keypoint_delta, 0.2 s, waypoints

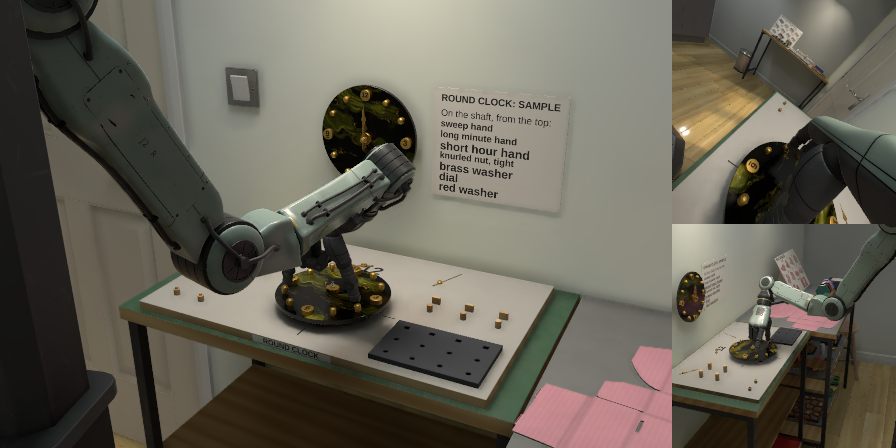R -43 590 1164, -1 100 1, -87 -1 49, 83, tips 19 -13 147, 19 125 148, 8 52 90, -13 48 80. Base. Camera 1517, -1 38 93, 100 2 0

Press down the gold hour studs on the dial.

R500510500504500498496500502t500500500i500500500m500500500r500500500 B500500500
